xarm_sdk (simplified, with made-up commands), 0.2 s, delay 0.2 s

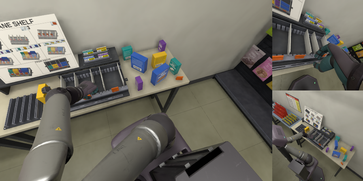R 402 181 107, 5 -7 -100, 71 -70 8, 17, tips 14 31 124, 23 63 125, 6 62 125, -10 41 66, -21 39 60. Base. Camera 0 124 693, 45 -24 -86, -47 -88 0
arm.set_servo_cartesian([402.2, 181.0, 106.8, 175.4, 0.8, 45.2])
arm.set_gripper_position(148)
arm.move_thumb(14.5, 31.1, 123.9)
arm.move_index(23.2, 63.0, 125.5)
arm.move_middle(6.1, 62.4, 125.3)
arm.move_ring(-9.8, 40.7, 66.4)
arm.move_little(-21.4, 38.6, 59.7)
base.move(0.0, 0.0, 0.0)

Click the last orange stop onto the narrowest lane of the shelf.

arm.set_servo_cartesian([347.0, 78.1, 100.6, 176.0, 3.9, 14.1])
arm.move_thumb(14.5, 31.2, 123.9)
arm.move_index(23.2, 63.1, 125.5)
arm.move_middle(6.2, 63.3, 125.2)
arm.move_ring(-9.8, 40.7, 66.5)
arm.move_little(-21.2, 38.6, 59.7)
base.move(0.0, 0.2, 0.0)
